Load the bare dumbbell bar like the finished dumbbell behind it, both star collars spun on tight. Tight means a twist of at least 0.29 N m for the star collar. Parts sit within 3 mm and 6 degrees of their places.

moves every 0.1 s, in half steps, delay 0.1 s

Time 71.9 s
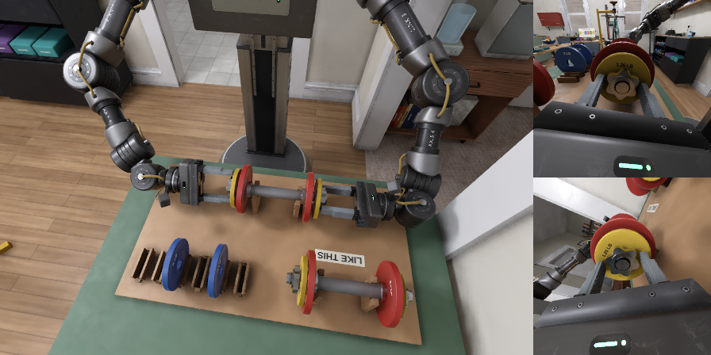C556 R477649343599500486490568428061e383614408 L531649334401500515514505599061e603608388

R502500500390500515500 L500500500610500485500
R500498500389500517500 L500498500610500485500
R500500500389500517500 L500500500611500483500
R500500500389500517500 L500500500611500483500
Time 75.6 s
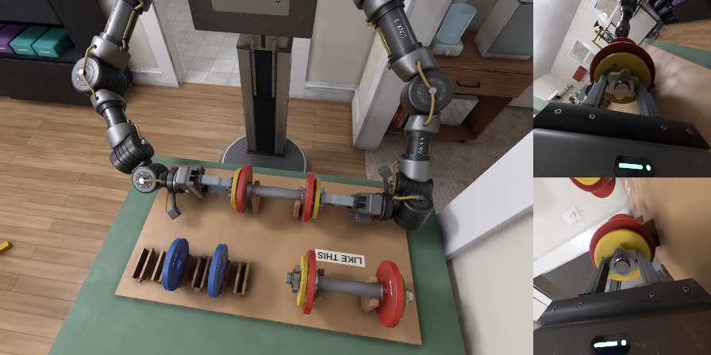C556 R478649342599499486505596528050e385619410 L531649334401500515506592539050e595614387

hold
R500500502500500502500
R500500500
R500500500477500503500 L500500500525500498500
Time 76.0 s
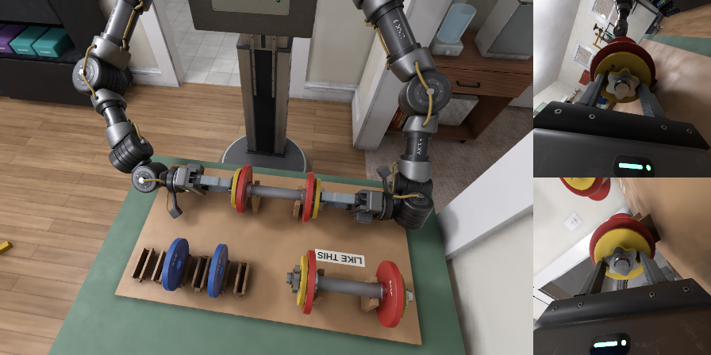C556 R478649343599500486505594534061e385619411 L531649334401501514505594534061e595614387

R500500500434500509500 L500500500566500491500
R500500500402500514500 L500498500598500486500
R500498500389500517500 L500498502609500483500
R500500500389500517500 L500500502611500483500
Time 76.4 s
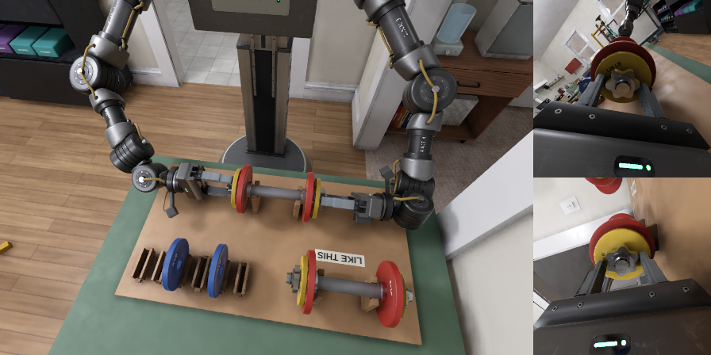C556 R478649343599500486498599487061e384617409 L530649334401500515511567573061e599611387

R500500500390500515500 L500500500611500483500
R500500500390500515500 L502500500610500485500
R500500500387500516500 L500500500611500483500
R500500500389500517500 L500500502609500483500
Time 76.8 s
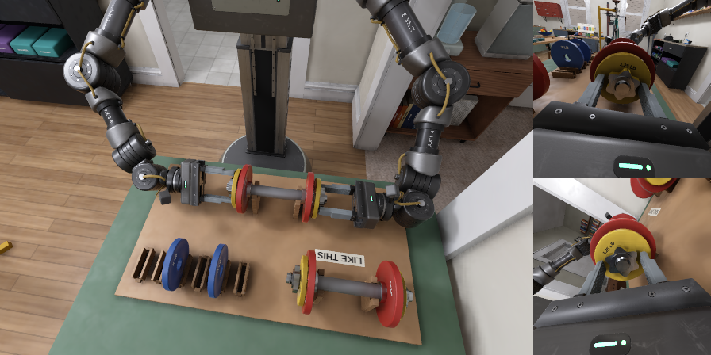C556 R478649343599500486489561421061e383613407 L531649334401500515515495599061e603608388

R500500500389500517500 L500498500611500483500
R500500500390500515500e508478481 L500498500611500483500
R500500500390500515500 L500500500611500483500
R500500500390500515500 L500500500611500483500
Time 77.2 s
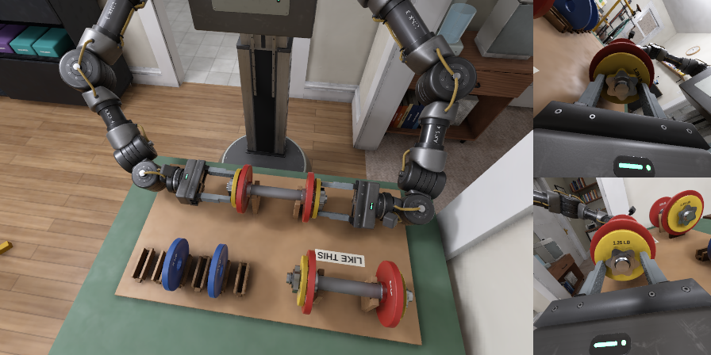C556 R478649343599500486486487402061e385609403 L530649334401500515510426567061e605607388

R500498500389500517500 L500500500611500483500
R500500502389500517500 L500500500609500483500
R500498500390500515500 L500500500609500483500
R500500500413498512500 L500500500587500488500
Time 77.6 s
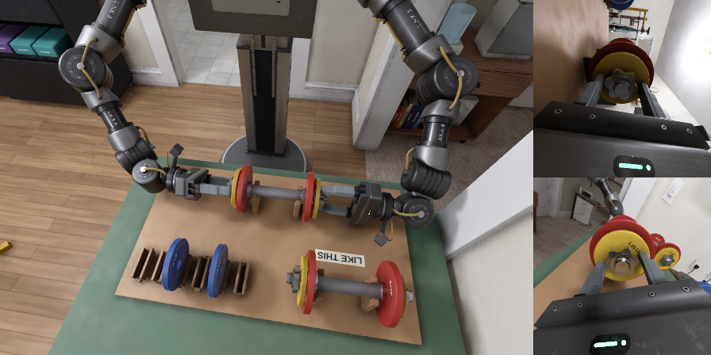C556 R478649343599500485491421440061e387607401 L531649334401500515499400495061e604606388

R500498500455500508500 L500500500545500494500
R501500502487500501500
L500498502500500500500
R500500500500500500477 L500498502500500500477
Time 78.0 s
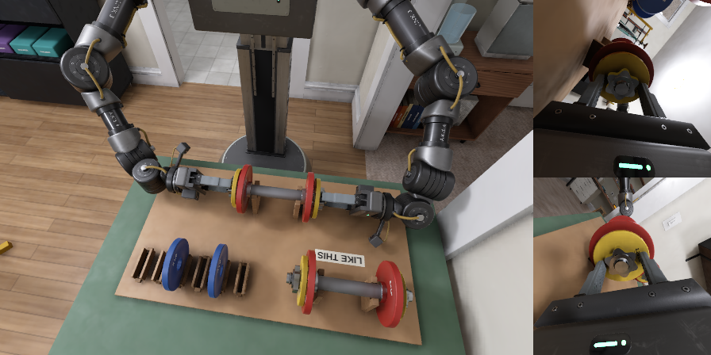C556 R478649343599500485495406466061e388606400 L531649334401500515495406466061e604607388

L500500500
R500500500
hold
hold
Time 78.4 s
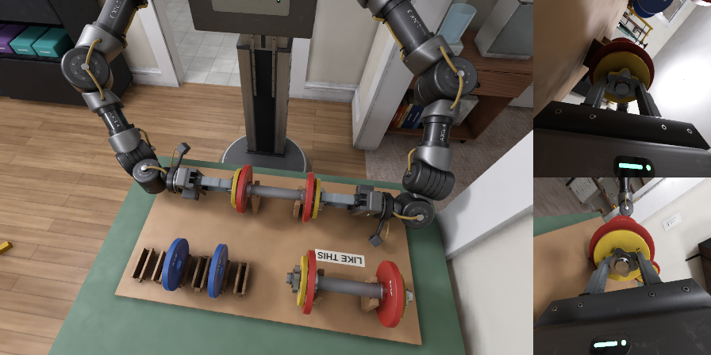C556 R478649342599500485495406466050e388606400 L531649334401500515495406465050e604607388

hold
R500498502524500495500 L500498500475500502500
R500498502566500491500 L498498500434500509500
R501498502598500486500 L498498500402500514500
R501500502608500485500 L498498500392500515500
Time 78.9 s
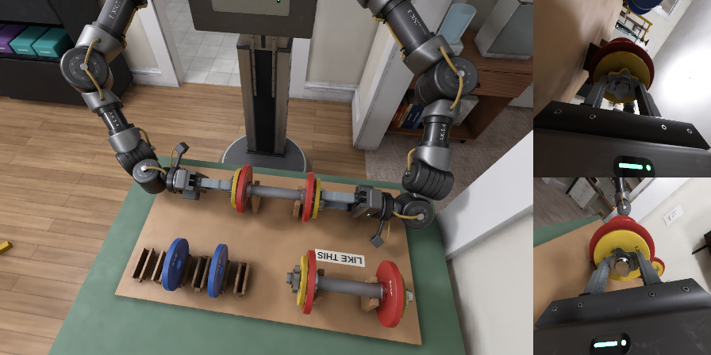C556 R478649342599500485491420441050e387607401 L531649334401499515500400493050e604607388

R501500502611498483500 L498498500388500515500
R501500502611498483500 L498498500388498515500
R500500502613498484500 L498500500388498515500
R500500502613498484500 L498500500388498515500
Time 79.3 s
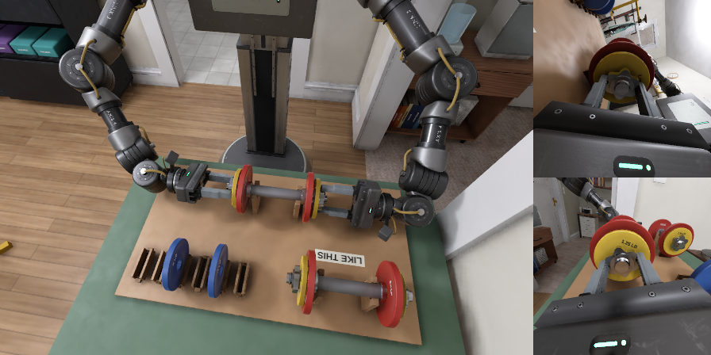C556 R478649342599500485486474404050e385609404 L530649334401499515509418557050e604607388

R500500502610498485500 L498500500390498515500
R500500502610498485500 L498500500390498515500
R500500502613498484500 L498500500390498515500
R500498502613500484500 L498500500390498515500e492504498
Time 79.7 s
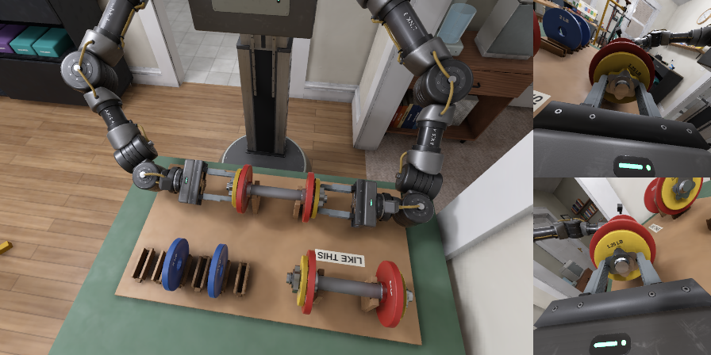C556 R478649342599500486488551415050e384613406 L530649334401500516516484597050e603608388

R500498502610500485500 L498500500390498515500
R500498502610498485500 L500500500387498516500
R500498502610498485500 L500500498389498517500
R500498502610500485500 L500500498389498517500
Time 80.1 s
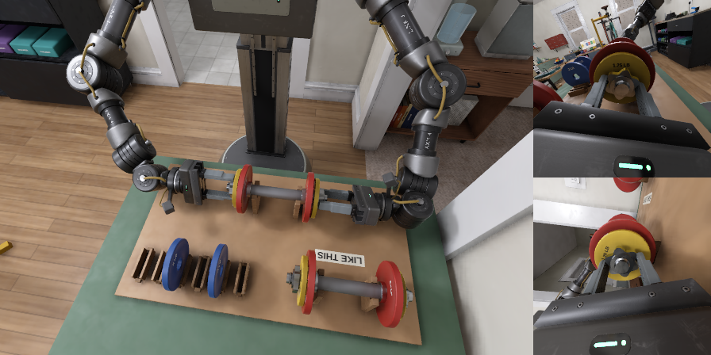C556 R478649342599500486497597476050e384617409 L530649334401500515513558580050e600610387

R499498504589500488500 L500500498413498512500
R499498504547500495500 L500500498453498505500
hold
hold
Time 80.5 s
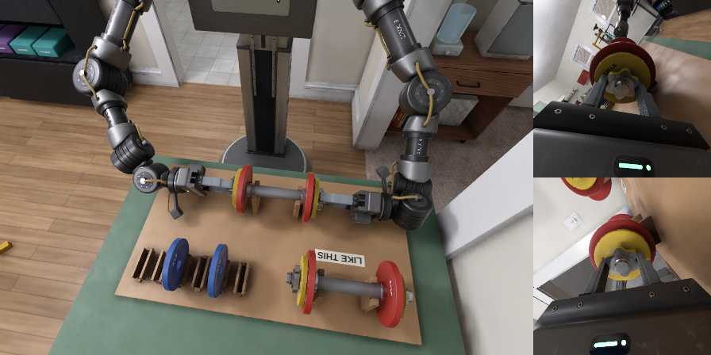C556 R479649342599499485506594534050e385620411 L530649334401500515506594535050e595614387

hold
R499498504500498502511 L500500498502498500511
hold
L500500500
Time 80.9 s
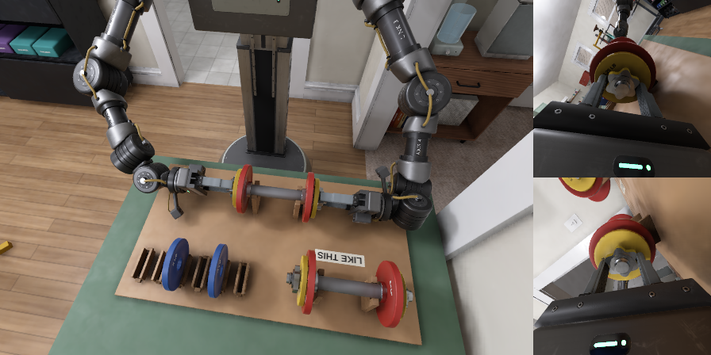C556 R479649342599500485506594535051e385620411 L530649334401500515505594534060e595614387

L500498502500498498500
R500500498474500504500 L500500500524498495500
R500502498434500509500 L500500498564500490500
R500500498402500514500 L500500500598500486500
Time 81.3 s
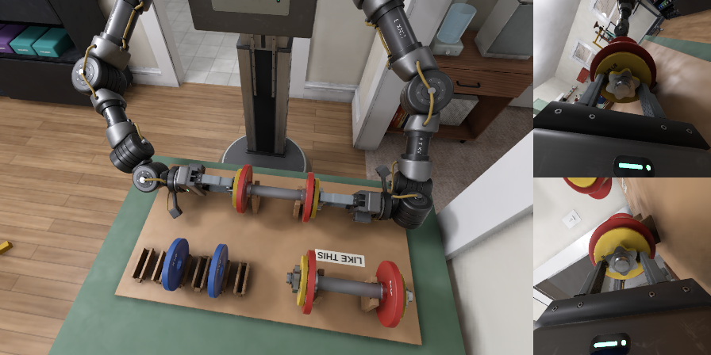C556 R479649343599500486503597524061e385619410 L530649334401500514507590544061e596613387

R500498500389500517500 L500498500611500483500
R500498500387500517500 L500500502613500483500
R500500500387500516500 L500500502613500484500
R500500500390500515500 L500500500609500483500
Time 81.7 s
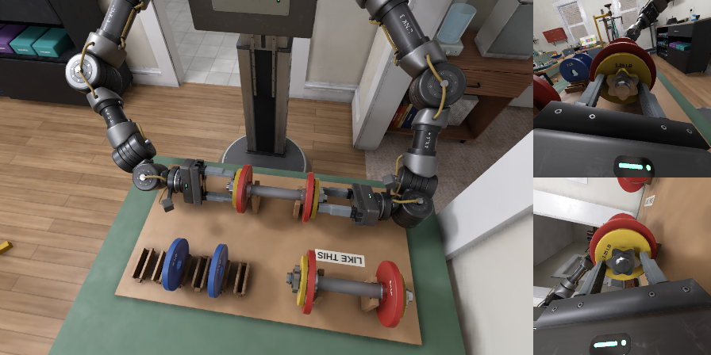C556 R479649343599500486491581443061e384615408 L530649334401500515514524596061e601609387

R502500500390500515500 L500500500611500483500
R502500500390500515500 L500500500610500485500
R500500500389500517500 L500500500610500485500
R500500500389500517500 L500498500609500483500
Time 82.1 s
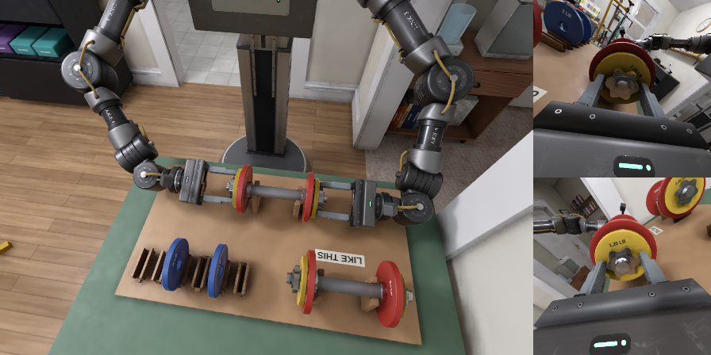C556 R479649343599500486486516402061e384611405 L530649334401499515513449585061e604607388

R500500500390500515500 L500498502609500483500
R500500500390500515500 L500500502611500483500
R500500500389500517500e517482481 L500500500611500483500
R500498500389500517500 L500500500611500483500
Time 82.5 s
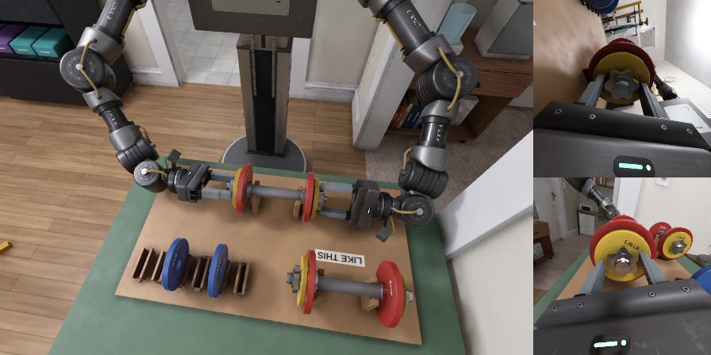C556 R479649342599500485488442419061e386608402 L530649334401500515504403525061e605606388

R502500500387500516500 L500500500611500483500
R500500500413500512500 L500502500587500488500
R500500500453498505500 L498498500545500494500
L498498501513500497500
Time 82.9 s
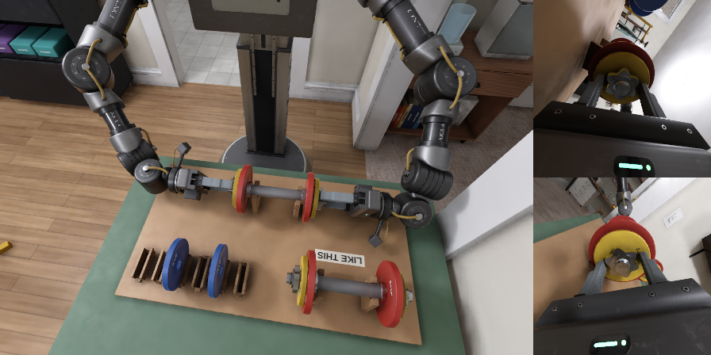C556 R479649342599500485495407464061e389606400 L530649334401499514496405468061e604606388

R500500502500500500500
R500498500502502500477 L500500500500500500477
L500500500
R500500500500500500500
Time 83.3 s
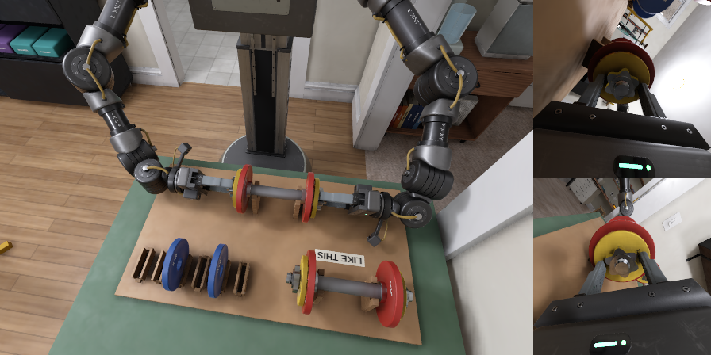C556 R479649342599500485495406466056e389606400 L530649334401500514495406465060e604606388

hold
hold
hold
R500498502521500497500 L500498500477500503500
R500498502558500491500 L500498500436500510500
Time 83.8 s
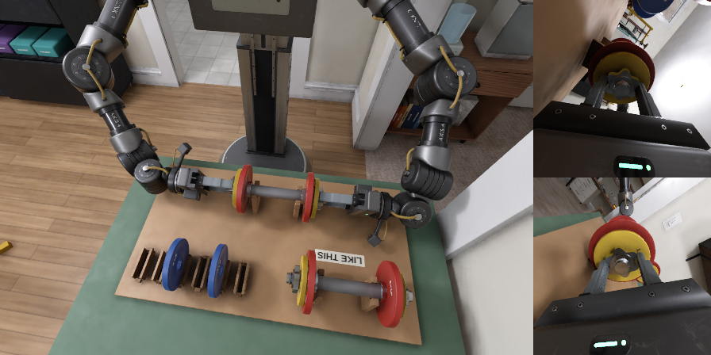C556 R479649342599500485495408462050e389606400 L530649334401500514496405470050e604606388

R501498502588500486500 L500498500404500514500
R501500502600500487500 L498498500394500514500
R501500502600500485500 L498498500394500514500
R501500502602498485500 L498500500392500514500
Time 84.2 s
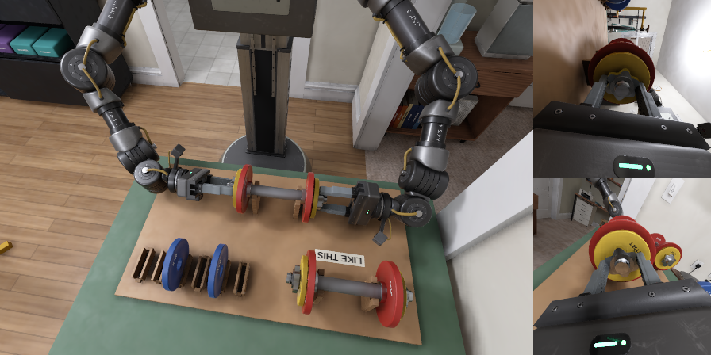C556 R479649342599500485487450414050e386609403 L529649334401499515507408538050e604607388

R501500502600498487500 L498500500394500514500
R501500502602498487500 L498500500392498514500
R501500502600498487500 L498500500392498514500
R501500502600498485500 L498500500392498515500
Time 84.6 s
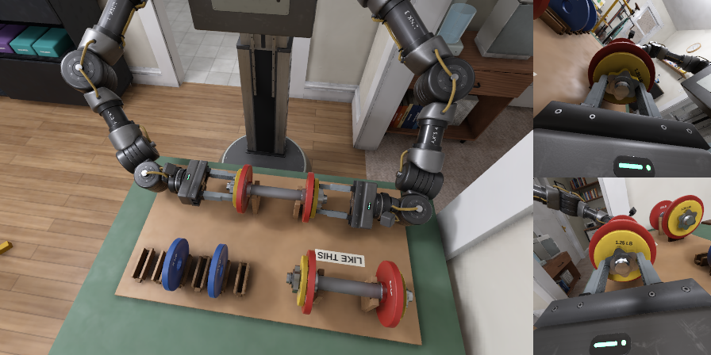C556 R479649342599500485485510402050e385611405 L529649334401500516514451586050e603607388

R501498502602498485500 L498500500392498515500e498502500
R501498502602498485500 L498500500393498516500
R501498502600498487500 L498500500393498516500
R501498502600500487500 L498500500393498516500
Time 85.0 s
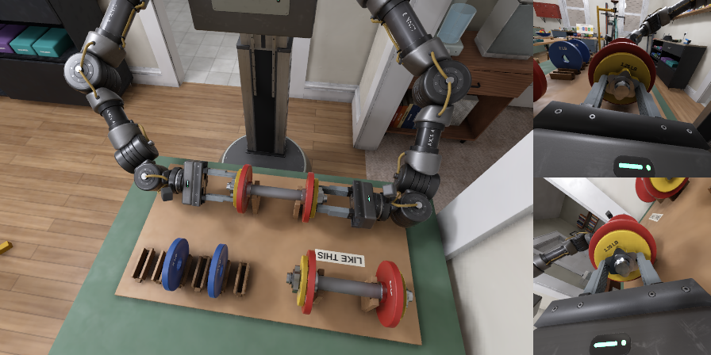C556 R479649342599500486491579439050e385615407 L529649334401500516515534593050e601609387

R501498502600500487500 L498500500393496516500
R501498502600500487500 L498500500393496516500
R501498502591500489500 L498500500404498514500
R501498502577500489500 L498500500421498512500
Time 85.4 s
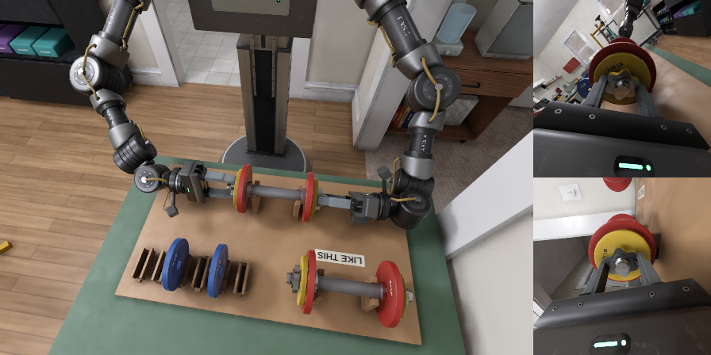C556 R480649342599500486500600495050e385617409 L529649334401500515508584553050e598611387

R500498502557500493500 L498500500442498509500
R500498502540500495500 L500500500460498505500
R500498502523500497500 L500500500475498502500
hold
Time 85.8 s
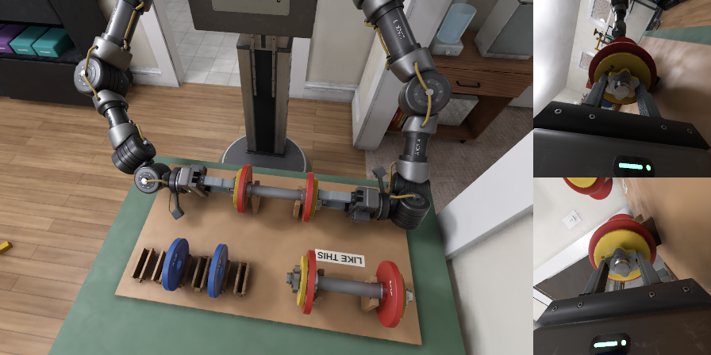C556 R480649342599500485505595531050e386620410 L529649334401500515503598520050e594614387

R499498504508498500500
hold
hold
R500498502508498500522 L500500500492500500522
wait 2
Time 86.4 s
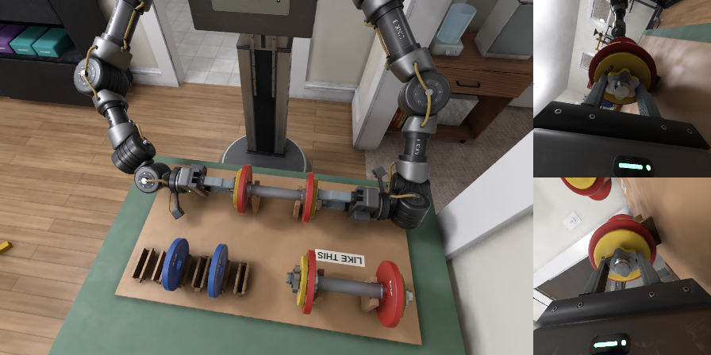C556 R480649342599500486505595532054e386620410 L529649334401500515503598519055e594614387

hold
hold
hold
R498500501 L502500500
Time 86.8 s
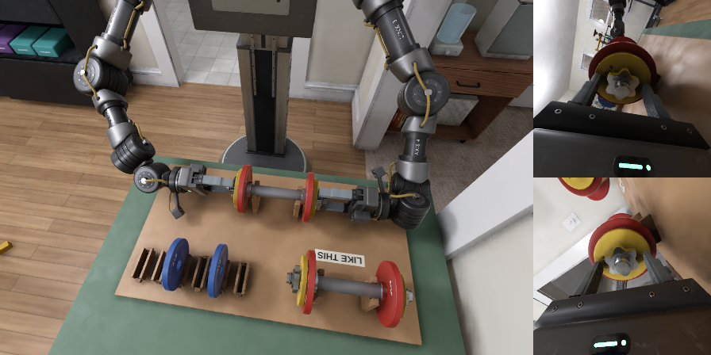C556 R480649342599500486505594534072e386619410 L529649334401500515503599516072e594614387

R483500502 L515498499
R468500505498500501500 L528494496500498500500
R463494508492500506500 L531488497508494500500
R470486513484498515500 L527482500516490500500
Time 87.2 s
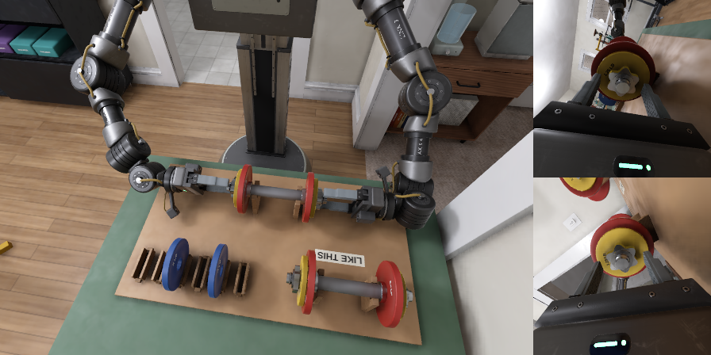C556 R475648343599502486503595532072e382618411 L533648334401500513503598518072e597614388

R476478515478498522500 L520476503523486499500
R481474518476496525503e449444500 L514474503527484500500
R485470519475496529500e452438495 L511472505531482499500
R487464522476494531507 L511470507531480499503
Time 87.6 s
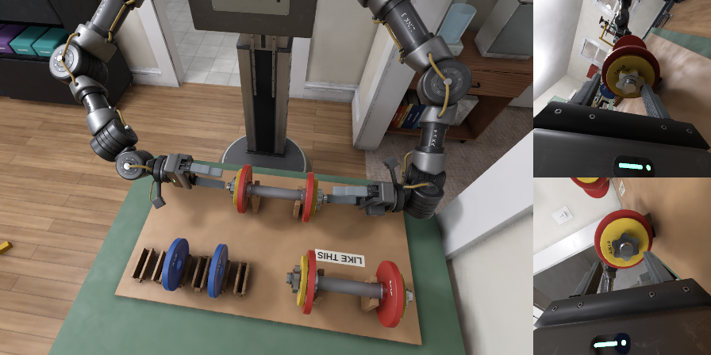C556 R471643347598516487486598517072e372608411 L536643334400499502500594535072e606604388

R490460524482494533500 L512466509529476501500
R492456525484494533505 L512462509526474502505
R494458525486492534500 L512456511524472504500e561430529
R494460523488492532500 L511454513522472503504e566440544
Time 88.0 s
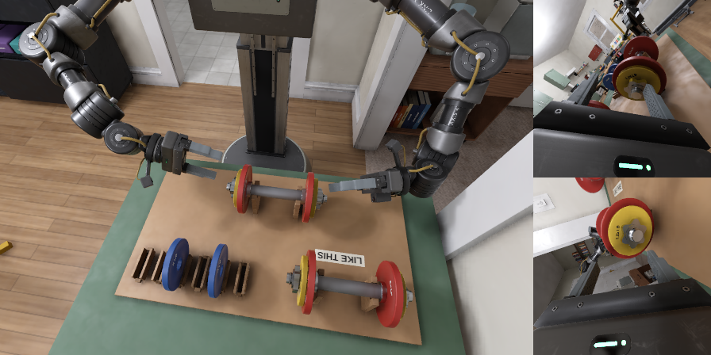C556 R469636351593534487466594505084e367598410 L538637336401499487493586550080e615591389

R496468518492494525500 L511456515520474503500e564450552
R495478513494498515500 L509458514518476504500e552464549
R497490505498500508500 L505468512514482503500e536480539
R498498501499500504500 L503478507510488502500e522492528
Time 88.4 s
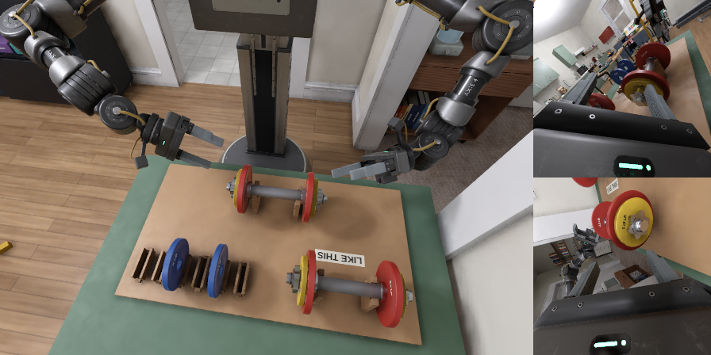C556 R468631354587547487452588499084e364587409 L540628338405500469480578559084e627581398

hold
hold
hold
hold
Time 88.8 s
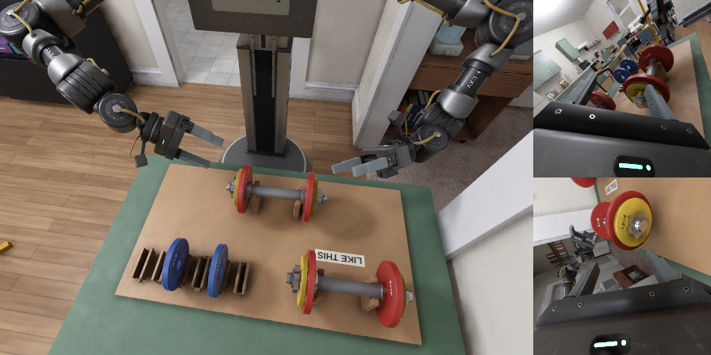C556 R468631354587548487451587499084e364586408 L541626339406500465478576561084e630580402

hold
hold
hold
hold
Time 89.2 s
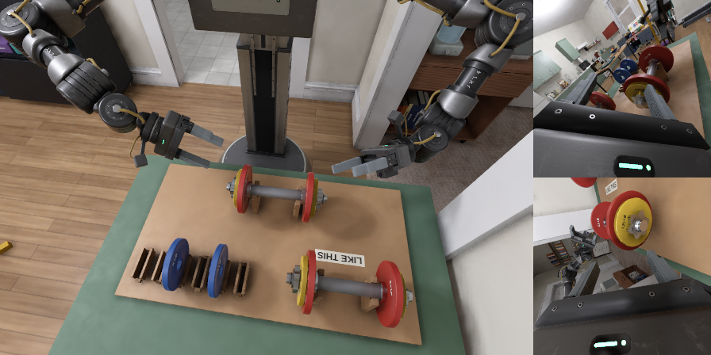C556 R468631354587548487451587499084e364586408 L541626339406500465478576561084e630580402

hold
hold
hold
hold
